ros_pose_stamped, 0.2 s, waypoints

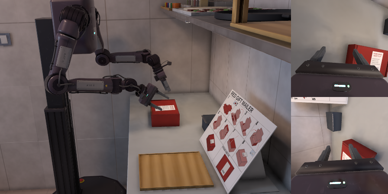R 484 -153 159, 83 11 -55, -54 -12 -84, 60. L 549 211 120, 41 -19 -89, 5 -97 23, 91. Base. Camera 347 -1557 680, 3 94 -33, 100 -4 -3
right_pose: {position: {x: 0.4845, y: -0.1526, z: 0.1586}, orientation: {x: -0.677, y: 0.562, z: -0.321, w: 0.350}}
right_gripper: {position: 0.0604}
left_pose: {position: {x: 0.5486, y: 0.2114, z: 0.1196}, orientation: {x: 0.971, y: 0.048, z: 0.207, w: 0.110}}
left_gripper: {position: 0.0908}
base: {forward: 0.0000, left: 0.0000, turn_left: 0.000}

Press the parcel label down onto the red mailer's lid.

right_pose: {position: {x: 0.4888, y: -0.1892, z: 0.1663}, orientation: {x: -0.689, y: 0.557, z: -0.319, w: 0.338}}
left_pose: {position: {x: 0.5484, y: 0.2113, z: 0.1197}, orientation: {x: 0.971, y: 0.048, z: 0.208, w: 0.110}}
base: {forward: -0.0001, left: 0.0000, turn_left: 0.000}
